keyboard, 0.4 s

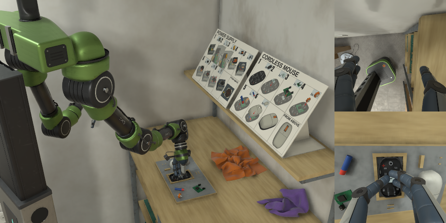R 28 1086 1457, -10 99 8, -39 -12 91, 0, tips 0 -9 145, 12 5 146, -12 11 148. L -363 980 1776, -10 99 -2, 98 10 16, 126, tips 0 75 145, 12 -74 147, -12 -74 147. Camera 1972, -1 46 89, 100 3 0

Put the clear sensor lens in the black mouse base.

R> z6 thumb 0 -7 1 index 0 6 1 middle 0 6 1
